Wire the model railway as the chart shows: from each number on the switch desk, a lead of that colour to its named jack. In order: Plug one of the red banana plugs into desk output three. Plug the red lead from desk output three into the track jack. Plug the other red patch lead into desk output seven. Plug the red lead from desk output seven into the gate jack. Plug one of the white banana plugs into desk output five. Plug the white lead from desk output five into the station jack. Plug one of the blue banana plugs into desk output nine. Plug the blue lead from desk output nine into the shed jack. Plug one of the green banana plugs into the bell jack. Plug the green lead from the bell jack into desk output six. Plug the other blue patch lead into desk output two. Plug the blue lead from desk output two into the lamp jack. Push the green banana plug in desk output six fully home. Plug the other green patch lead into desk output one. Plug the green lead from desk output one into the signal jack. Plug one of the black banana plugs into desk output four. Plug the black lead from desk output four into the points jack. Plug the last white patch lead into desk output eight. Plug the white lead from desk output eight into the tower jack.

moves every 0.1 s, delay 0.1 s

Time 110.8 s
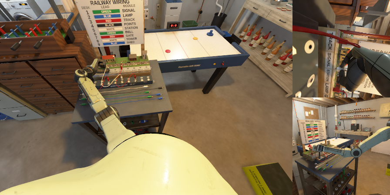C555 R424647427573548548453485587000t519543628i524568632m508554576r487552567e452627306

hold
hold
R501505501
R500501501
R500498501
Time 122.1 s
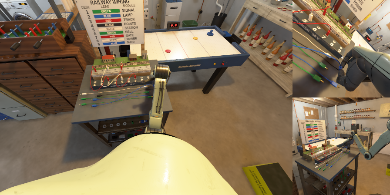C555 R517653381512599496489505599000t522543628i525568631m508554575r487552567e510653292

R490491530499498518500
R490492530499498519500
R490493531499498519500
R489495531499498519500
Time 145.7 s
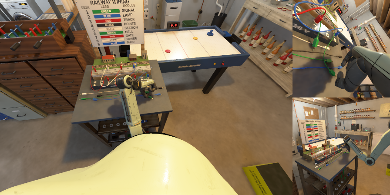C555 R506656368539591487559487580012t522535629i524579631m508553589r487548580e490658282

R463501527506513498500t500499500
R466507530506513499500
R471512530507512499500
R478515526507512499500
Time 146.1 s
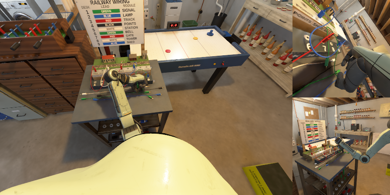C555 R492658380539591487573478564014t522533629i524580631m508553589r487548580e481650293

R485515522507513500500
R492512515508513500500
R496508509508512499500
R498504504505508499500
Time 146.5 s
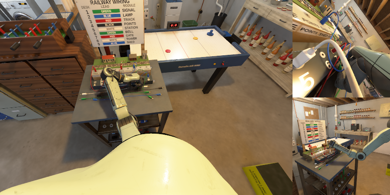C555 R486664389538592490584470545014t522533629i524580631m508553589r487548580e475643302

R500501502
hold
R501500500500500501500t500501500i500498500
Rt500505500i500495500
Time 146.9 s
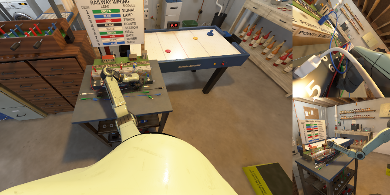C555 R485664390538592491586468540014t522533629i524580631m508553589r487548580e474641304

Ri500494500
Ri500494500
Ri501494500
Rt500501500i501494500
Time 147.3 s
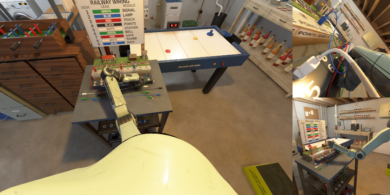C555 R485664390538592491586469540006t522538629i524573631m508553589r487548580e474641304

Rt500502500i501494500
Rt500499499i500499499
Rt501506497i501493496m500500499r500500499
Rt502515493i503485492m500499496r500500497
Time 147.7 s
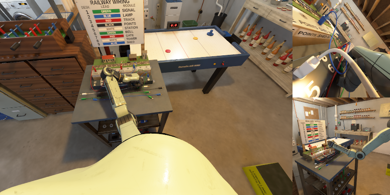C555 R485664390538592491586469540003t522538629i525568631m508553589r487548580e474641304

Rt502521489i504480488r500500496
R500499497501495504500t503521489m500500496r500500496
R501498494501489509500t502522488i504481488m500500496r500500497
R503497490502486511500m500500496r500500497
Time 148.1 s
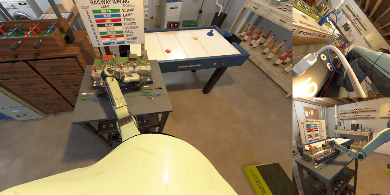C555 R485664389534594493585472544000t523539629i525565630m508552584r487548575e475643302

R504497487502485511500t503523488m500500496r500501497
R505497482502485511500
R506495477502486511500i504480487m500500496r500501497
R507495473502486511500
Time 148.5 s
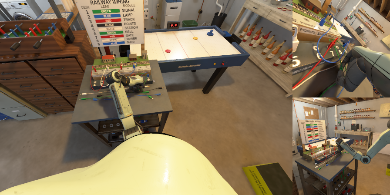C555 R486663383518598502576485563000t523540630i525566631m508552580r487549572e482652291

R508494470502486511500m500501497r500501497
R508494469501486511500
R508495470501486511500
R509496470501486511500m500501499r500502499
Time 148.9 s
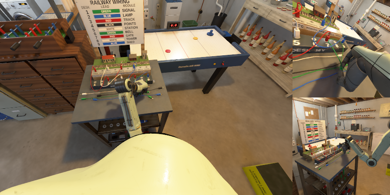C555 R489660370500600507562494578000t523540630i525565631m508553576r487550568e491660278

R509495469501486512500
R509495469501486512500
R508496470501486511500
R508496470501486511500
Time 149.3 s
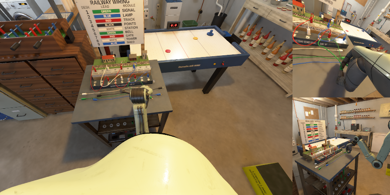C555 R492658356481598508544501590001t522540630i525565631m508554576r487552567e499664265

R508496470501486512500
R507496474501486512500
R506497479501486511500
R504499488501491508500
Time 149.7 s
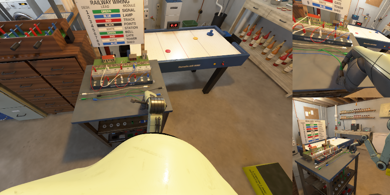C555 R494656343463593505522504597001t522540630i525565631m508554576r487552567e503666253

R502500496500497503500
hold
R500500501499500500500
hold
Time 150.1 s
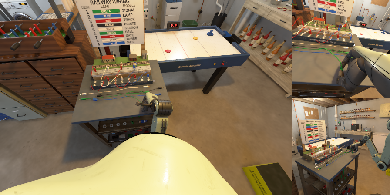C555 R494655341458591503517504599001t522540630i525565631m508554576r487552567e504666251

hold
hold
hold
hold
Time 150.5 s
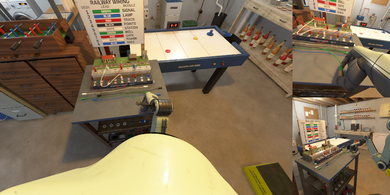C555 R494655341458591503516505599001t522540630i525565631m508554576r487552567e504666252

hold
hold
R500495504500498501500
R500490509501496502500
R499484519501495503500
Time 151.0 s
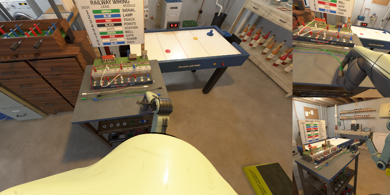C555 R494654342457590502514505599001t522540630i525565631m508554576r487552567e505666253

R498480529500495503500
R497477538500496502500
R496477544501496502500
R496477546501495503500
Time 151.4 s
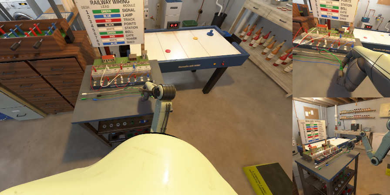C555 R493646354454589500508505600001t522540630i525565631m508554576r487552567e509662271

R497478546501495503500
R497480547502496503500
R497482549502496503500
R496484549501496502500
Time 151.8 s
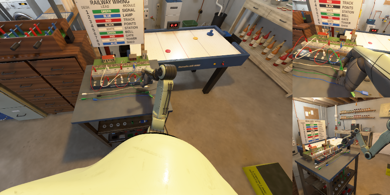C555 R491635377450586496499504600001t522540630i525565631m508554576r487552567e513653292

R496485549502497502500
R497487550502497503500
R497489550502496503500
R497493549502496502500
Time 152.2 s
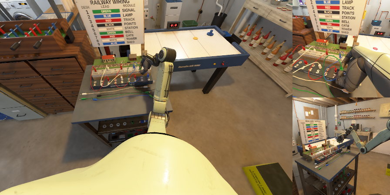C555 R490629397447585493493503600001t522540630i525565631m508554576r487552567e515641309

R497497547502497502500
R497502543502498502500
R497506540502498502500
R497511537502497502500
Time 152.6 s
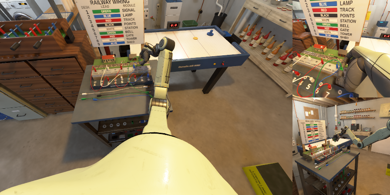C555 R488628420445583490485502599001t522540630i525565631m508554576r487552567e516627322

R498520532502498502500
R499528527502498502500
R499530519502497502500
R501528510502497502500
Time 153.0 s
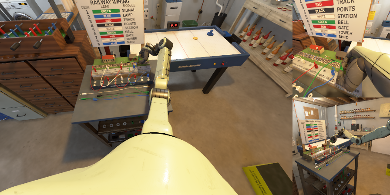C555 R487637433442581487479501598001t522540630i525565631m508554576r487552567e516616329

R501521504
hold
R500503499501500500500
R501501499501500500500
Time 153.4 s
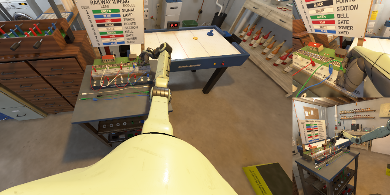C555 R487643435441580487477499597001t522540630i525565631m508554576r487552567e517614330

R501500500
hold
hold
R500503500500500499500
R500507500
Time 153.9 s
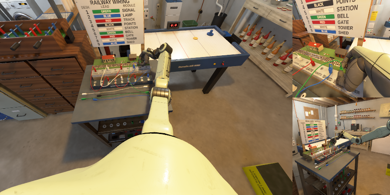C555 R487644434441580487477498597001t522540630i525565631m508554576r487552567e517615330

R500507500500500499500
R500505500
R500505500
R500506499
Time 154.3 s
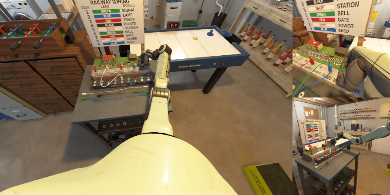C555 R487646435442581487477499597001t522540630i525565631m508554576r487552567e517615329

R501505500
R501503500
hold
hold
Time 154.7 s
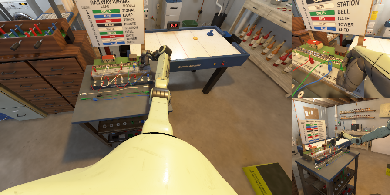C555 R487648435442581487477498597001t523540630i525565631m508554576r487552567e517616329

R500504500
R500507500
R499509500
R499510500
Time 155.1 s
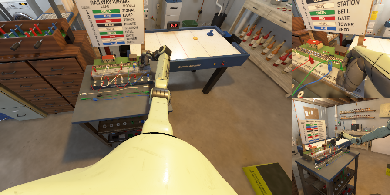C555 R487648435442581487477498597001t523540630i525565631m508554576r487552567e517616330

R500512499
R500514499
R499515500
R497515500
